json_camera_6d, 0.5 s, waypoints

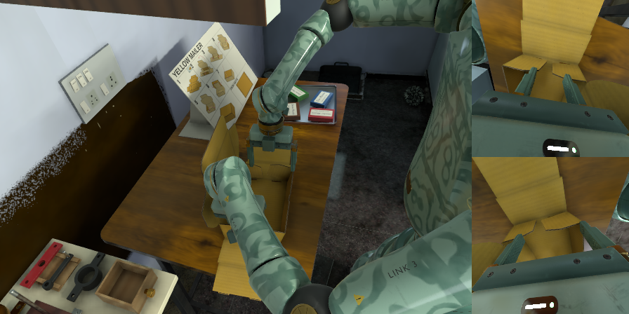R 105 21 897, 9 79 60, 96 10 -28, 110. L 26 168 759, 20 60 77, -95 -8 31, 53. Base. Camera 730, -13 -71 -70
{"right": {"position": [0.105, 0.021, 0.897], "rotation": [0.280, -0.602, 0.748, 0.955, 0.099, -0.278], "gripper": 0.110}, "left": {"position": [0.026, 0.168, 0.759], "rotation": [-0.250, 0.792, -0.556, -0.947, -0.080, 0.311], "gripper": 0.053}, "base": [0.000, 0.000, 0.000]}

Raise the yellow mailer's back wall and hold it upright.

{"right": {"position": [0.104, 0.031, 0.907], "rotation": [0.289, -0.595, 0.750, 0.953, 0.102, -0.287], "gripper": 0.105}, "left": {"position": [0.041, 0.175, 0.728], "rotation": [-0.087, 0.799, -0.595, -0.979, 0.044, 0.201], "gripper": 0.067}, "base": [0.000, 0.000, 0.001]}
